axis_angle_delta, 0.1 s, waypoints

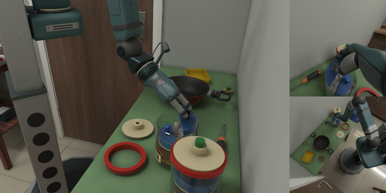R 259 -549 178, 55 -26 -79, -35 -94 7, 12, tips 15 34 124, 24 60 125, 6 61 125. Base. Camera -137 -974 531, 46 75 -48, 85 -52 0

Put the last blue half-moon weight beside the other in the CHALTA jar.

position: 0.6 -0.3 -0.8; rotation: 0.58 0.67 0.47 8.7; gripper: 0.0; thumb: 0.2 1.5 -0.5; index: -0.2 -0.8 -0.3; middle: 0.0 -0.7 -0.3
base: 0.0 0.0 0.1
